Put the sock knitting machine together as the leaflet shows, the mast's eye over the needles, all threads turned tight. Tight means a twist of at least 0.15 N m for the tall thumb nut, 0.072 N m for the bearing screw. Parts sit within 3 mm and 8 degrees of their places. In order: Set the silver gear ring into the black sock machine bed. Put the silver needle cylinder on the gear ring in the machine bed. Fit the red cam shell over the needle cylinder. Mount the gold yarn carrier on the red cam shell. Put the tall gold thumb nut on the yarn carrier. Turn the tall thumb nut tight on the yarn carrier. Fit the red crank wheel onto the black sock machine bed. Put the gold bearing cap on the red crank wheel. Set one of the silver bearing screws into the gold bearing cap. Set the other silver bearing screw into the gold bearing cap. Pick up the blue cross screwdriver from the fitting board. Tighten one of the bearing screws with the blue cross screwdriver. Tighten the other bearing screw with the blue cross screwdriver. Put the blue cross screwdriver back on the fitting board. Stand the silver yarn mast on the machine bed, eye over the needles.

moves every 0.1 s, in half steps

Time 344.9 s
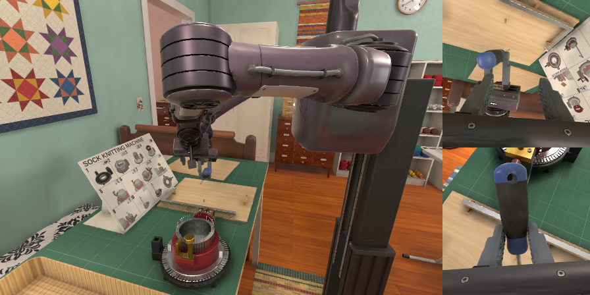C518 R486606460506574433404486476028e547515524 L476578436495577564400499494056e495499322

R576540569537456532500
R573538566536452527500
R571538565537450526500
R568536566536450523500
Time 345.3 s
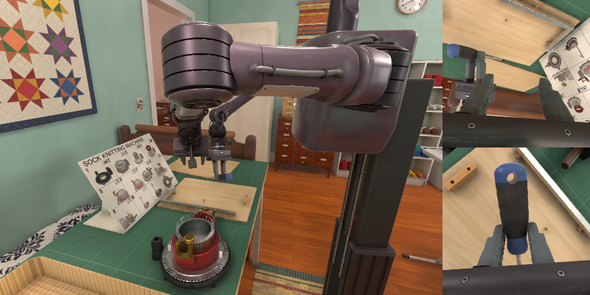C518 R502615476506591459424477439028e556511529 L476578436495577564400499494056e495499322

R571538569536448518500
R574542573537448515500
R570546567535452510500
R558550553528460505500
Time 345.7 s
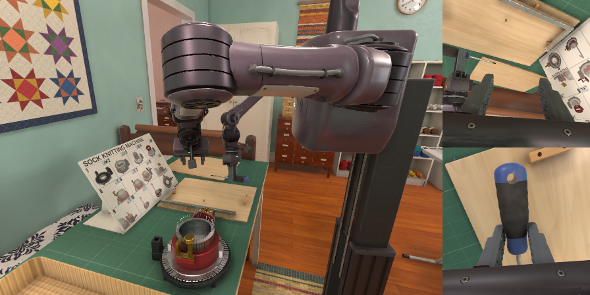C518 R518624492505599487456491411028e564510531 L476578436495577564400499494056e495499322

R540550535520470504500e493506497
R519544518512482503500e481508494
R504536506506492500500e476506495
R503530499e479508494
